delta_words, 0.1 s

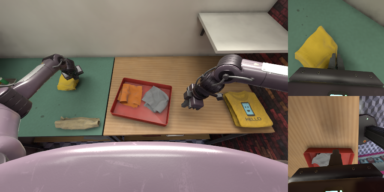R 213 554 266, -20 98 3, -11 1 -99, 0. L -485 648 537, -33 86 38, 80 4 60, 4. Base. Head 0 60. Camera 680, 0 86 50, 100 0 0

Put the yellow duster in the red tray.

R up 1 near 1 tipaway 0 open 2 L left 7 up 40 near 6 tipaway 3 tipright 4 close 1 B500500500 E501500
